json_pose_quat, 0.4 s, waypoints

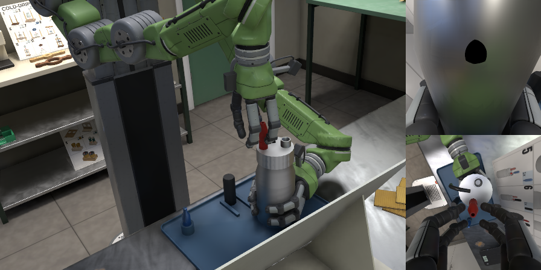R 619 4 220, 0 -1 -100, 98 -20 0, 27, tips 18 -22 147, 18 21 147, -18 19 146, -18 -19 146. L 642 2 49, 22 -97 -13, -98 -22 0, 31, tips 18 26 143, 18 -21 144, -18 -21 143, -18 22 143. Base. Camera 1205 -391 638, -78 38 -50, 48 87 -9
{"right": {"position": [0.619, 0.004, 0.220], "rotation": [0.001, 0.776, 0.631, -0.003], "gripper": 0.027, "thumb": [0.018, -0.022, 0.147], "index": [0.018, 0.021, 0.147], "middle": [-0.018, 0.019, 0.146], "ring": [-0.018, -0.019, 0.146]}, "left": {"position": [0.642, 0.002, 0.049], "rotation": [0.413, 0.588, -0.469, 0.513], "gripper": 0.031, "thumb": [0.018, 0.026, 0.143], "index": [0.018, -0.021, 0.144], "middle": [-0.018, -0.021, 0.143], "ring": [-0.018, 0.022, 0.143]}, "base": [0.000, 0.000, 0.000]}

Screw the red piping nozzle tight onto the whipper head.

{"right": {"position": [0.619, 0.004, 0.228], "gripper": 0.025, "thumb": [0.018, -0.021, 0.147], "middle": [-0.018, 0.020, 0.146], "ring": [-0.018, -0.020, 0.147]}, "left": {"position": [0.642, 0.001, 0.049], "rotation": [0.413, 0.588, -0.473, 0.511], "gripper": 0.026, "thumb": [0.018, 0.027, 0.143], "index": [0.018, -0.021, 0.143], "middle": [-0.018, -0.021, 0.145], "ring": [-0.018, 0.022, 0.145]}}
